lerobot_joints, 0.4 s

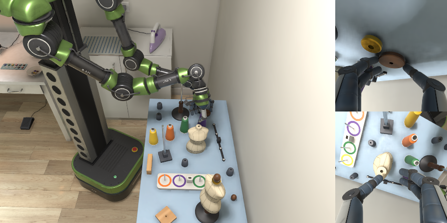R joints -29 41 69 -36 -94 -123, 657 30 1021, -6 -3 -100, -80 60 3, 35, tips 0 -27 146, 12 25 146, -12 25 147. L joints 11 7 77 -12 -38 -111, 635 282 799, 46 -37 -80, 51 85 -10, 48, tips 0 34 144, 12 -35 147, -12 -28 145. Torso joints 683. Base. Camera 911 -794 1977, -31 60 -74, 89 45 0
{"right_j1.pos": -29.5, "right_j2.pos": 41.0, "right_j3.pos": 68.6, "right_j4.pos": -36.2, "right_j5.pos": -93.7, "right_j6.pos": -122.9, "right_grip.pos": 28, "right_thumb_x.pos": 0.0, "right_thumb_y.pos": -26.7, "right_thumb_z.pos": 145.5, "right_index_x.pos": 11.5, "right_index_y.pos": 25.5, "right_index_z.pos": 146.2, "right_middle_x.pos": -11.5, "right_middle_y.pos": 25.2, "right_middle_z.pos": 146.5, "left_j1.pos": 11.4, "left_j2.pos": 7.2, "left_j3.pos": 77.3, "left_j4.pos": -11.6, "left_j5.pos": -38.4, "left_j6.pos": -111.0, "left_grip.pos": 38, "left_thumb_x.pos": 0.0, "left_thumb_y.pos": 34.4, "left_thumb_z.pos": 144.5, "left_index_x.pos": 11.5, "left_index_y.pos": -34.6, "left_index_z.pos": 146.7, "left_middle_x.pos": -11.5, "left_middle_y.pos": -27.5, "left_middle_z.pos": 145.5, "t1.pos": 683.1, "forward.pos": 0.0, "left.pos": 0.0, "turn_left.pos": 0.0}

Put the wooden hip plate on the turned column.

{"right_j1.pos": -29.5, "right_j2.pos": 41.0, "right_j3.pos": 68.8, "right_j4.pos": -36.2, "right_j5.pos": -93.8, "right_j6.pos": -122.9, "right_grip.pos": 28, "right_thumb_x.pos": 0.0, "right_thumb_y.pos": -27.1, "right_thumb_z.pos": 145.6, "right_index_x.pos": 11.5, "right_index_y.pos": 25.6, "right_index_z.pos": 146.2, "right_middle_x.pos": -11.5, "right_middle_y.pos": 25.5, "right_middle_z.pos": 145.8, "left_j1.pos": 11.4, "left_j2.pos": 6.5, "left_j3.pos": 82.0, "left_j4.pos": -10.3, "left_j5.pos": -43.0, "left_j6.pos": -112.5, "left_grip.pos": 23, "left_thumb_x.pos": 0.0, "left_thumb_y.pos": 20.1, "left_thumb_z.pos": 142.0, "left_index_x.pos": 11.5, "left_index_y.pos": -17.1, "left_index_z.pos": 143.3, "left_middle_x.pos": -11.5, "left_middle_y.pos": -20.1, "left_middle_z.pos": 143.9, "t1.pos": 683.0, "forward.pos": -0.3, "left.pos": 0.0, "turn_left.pos": 0.0}
